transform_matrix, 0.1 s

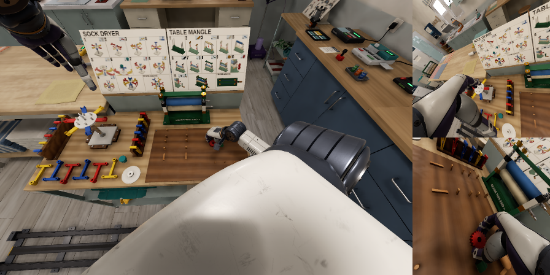R 391 -324 15, 0 -1 -100, 99 15 0, 37, tips 15 19 125, 24 71 125, 6 71 126, -10 40 66, -21 39 59. L 563 -5 477, 0 0 -100, -100 0 0, 96, tips 15 12 123, 21 -106 124, 4 -106 125, -13 -107 122, -28 -104 102. Base. Head -39 57. Camera 104 -43 691, 42 -34 -84, -63 -78 0
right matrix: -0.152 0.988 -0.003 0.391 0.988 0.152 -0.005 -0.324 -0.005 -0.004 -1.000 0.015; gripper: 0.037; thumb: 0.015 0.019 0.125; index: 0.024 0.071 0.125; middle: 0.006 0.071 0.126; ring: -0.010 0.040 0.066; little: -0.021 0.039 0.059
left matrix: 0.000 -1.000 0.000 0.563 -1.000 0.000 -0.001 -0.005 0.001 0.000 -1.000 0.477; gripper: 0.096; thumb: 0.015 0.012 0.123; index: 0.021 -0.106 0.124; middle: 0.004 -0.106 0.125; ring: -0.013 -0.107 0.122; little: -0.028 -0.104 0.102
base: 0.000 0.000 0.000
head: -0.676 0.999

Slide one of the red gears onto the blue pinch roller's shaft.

right matrix: -0.152 0.988 -0.001 0.392 0.988 0.152 -0.004 -0.324 -0.004 -0.002 -1.000 0.013; gripper: 0.019; thumb: 0.017 0.042 0.119; index: 0.023 0.062 0.123; middle: 0.006 0.062 0.123; ring: -0.010 0.040 0.063; little: -0.021 0.039 0.056
left matrix: 0.000 -1.000 0.000 0.563 -1.000 0.000 0.000 -0.005 0.000 0.000 -1.000 0.477
head: -0.678 0.998
